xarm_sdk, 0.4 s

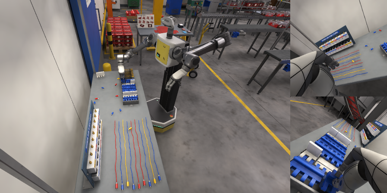R 543 -120 99, 0 2 -100, 38 92 2, 0, tips 17 39 134, 18 58 135, 7 48 68, -12 47 60. L 405 539 403, 0 0 -100, -100 0 0, 104, tips 9 10 133, 25 -112 135, 6 -113 135, -11 -113 131. Base. Camera 1055 1142 1066, -41 -61 -68, -86 51 5
right.set_servo_cartesian([542.9, -119.6, 99.5, 179.0, -0.3, 157.7])
right.set_gripper_position(0)
right.move_thumb(16.7, 39.1, 133.6)
right.move_index(17.8, 57.6, 134.9)
right.move_middle(7.2, 48.5, 67.7)
right.move_ring(-11.6, 46.9, 60.0)
left.set_servo_cartesian([404.7, 539.5, 403.1, -179.9, -0.2, -90.0])
left.set_gripper_position(850)
left.move_thumb(8.8, 10.0, 133.1)
left.move_index(24.9, -112.4, 134.8)
left.move_middle(6.5, -112.6, 135.3)
left.move_ring(-11.3, -113.2, 131.3)
base.move(0.0, 0.0, 0.0)

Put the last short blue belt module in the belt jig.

right.set_servo_cartesian([538.4, -117.8, 92.5, 179.4, -0.5, 157.3])
right.move_thumb(17.7, 56.8, 127.6)
right.move_index(20.7, 40.6, 127.6)
right.move_middle(7.1, 47.9, 67.9)
right.move_ring(-11.1, 46.2, 60.3)
left.set_servo_cartesian([404.5, 539.4, 403.2, -179.9, -0.1, -90.0])
base.move(0.0, -0.1, 0.0)
